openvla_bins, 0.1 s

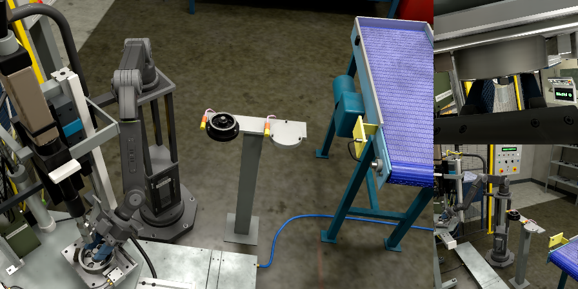R -338 296 1055, -59 81 -3, 72 51 -47, 35. Camera 1056, 2 -69 -72

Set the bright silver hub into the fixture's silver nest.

128 128 128 128 128 128 126
